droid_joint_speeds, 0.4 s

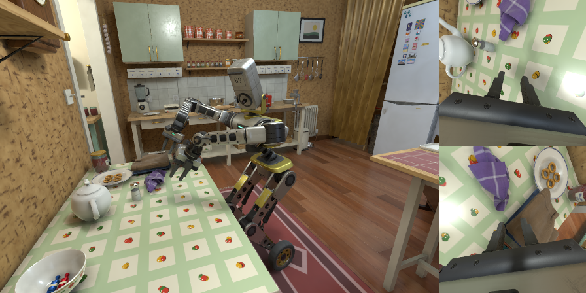R joints 117 34 -110 102 -98 76 15, 528 -150 890, 48 -10 -87, 69 -58 44, 33. L joints 111 44 -112 96 94 -48 -51, 569 148 863, 48 -33 -81, -82 14 -55, 35. Torso joints 238. Base. Camera 796 983 1268, -45 -84 -31, -87 48 -4

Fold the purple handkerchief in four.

[-0.11, 0.10, 0.07, -0.14, -0.01, -0.35, -0.80, 0.67, -0.08, -0.50, 0.00, -0.44, 0.00, 0.03, 0.06, 0.68, 0.000, 0.000, 0.000, 0.000]
